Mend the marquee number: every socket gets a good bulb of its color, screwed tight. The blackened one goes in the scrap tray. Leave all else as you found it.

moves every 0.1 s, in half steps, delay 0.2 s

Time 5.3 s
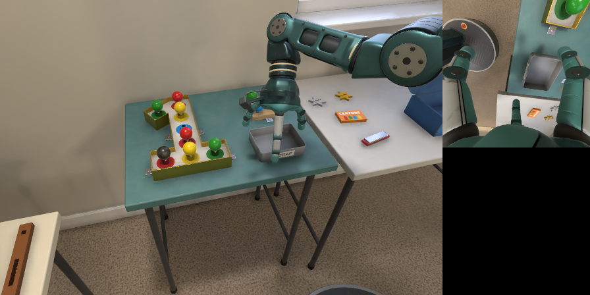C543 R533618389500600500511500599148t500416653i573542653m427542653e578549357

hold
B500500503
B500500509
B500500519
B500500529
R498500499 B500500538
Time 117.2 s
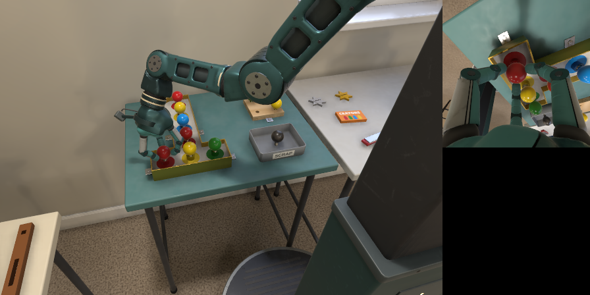C543 R458638396504600508547491588039t500471652i523513651m475514652e519565374

R502498501500392500500i502501501
R500498500500394500500i502501500
R500500500500394500500t500499500
R500500500501392498500
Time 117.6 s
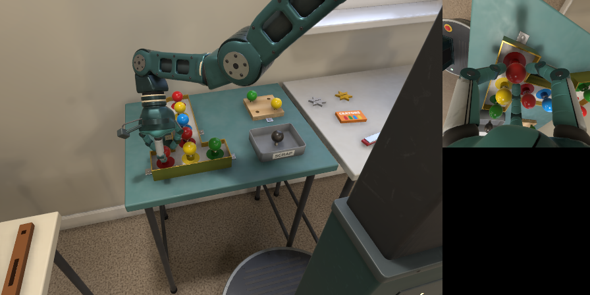C543 R458639396497600509468491594042t500471652i525514652m475515652e509557378

R500500500501392498500m499500500
R500500500500392500500
R500500500500392500500
R500500500501392498500
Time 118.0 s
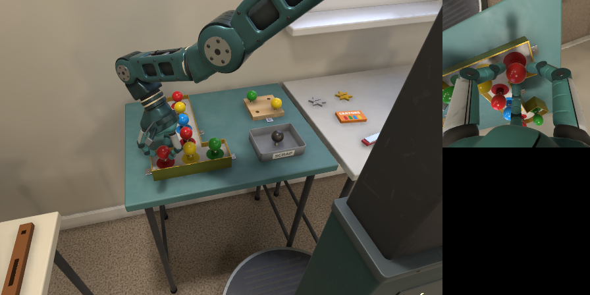C543 R458639396492600504410491542043t500470652i526515652m474515652e502553376

R500500500501392498500
R500502500500394500500
R500504500500394500500
R500504500500396500500
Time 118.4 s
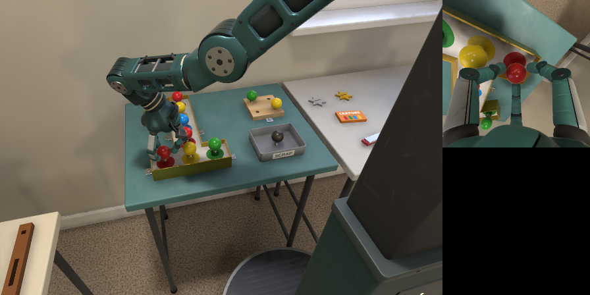C543 R458639396492600497407491464044t500470652i526515652m474515652e506558370

R502502501500410500500
R501502498502430501500
R501502498502460501500
hold
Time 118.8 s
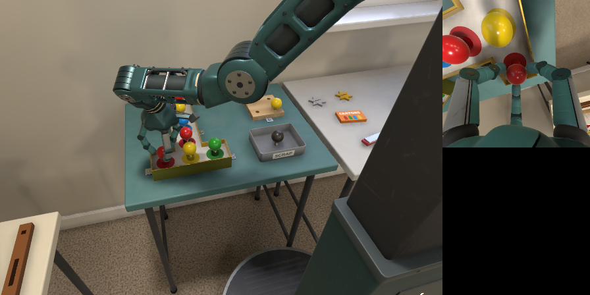C543 R458639396495600492448491415044t500470652i526515652m474515652e512564366

hold
hold
R500502500t500505500i497498500m504498500
R500502500500502500500
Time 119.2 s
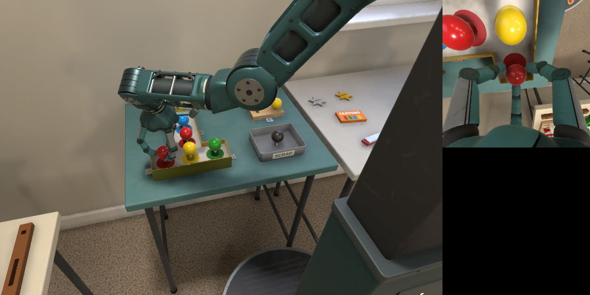C543 R458640396496600492464491407044t500470652i526515652m474515652e515566365

R500500500500504500500t500505500i497498500
R500500500500506500500t500499500i497498500m499500500
R500500500500510500500t500499500i496498500
R500500500500516500500t500505498i495497498m506497498
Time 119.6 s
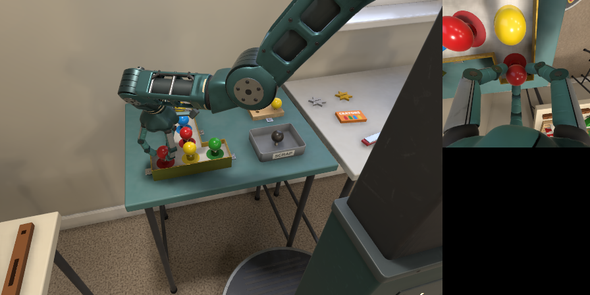C543 R458640396496600492461491408038t500473653i524514652m476514652e515565365

R500500500500532500500t500513495i488493494m515491494
R500500500500554500500t500515494i484491492m518490492
R500500500500576500500t500516494i482490491m519489491
R500498500498594499500t500515494
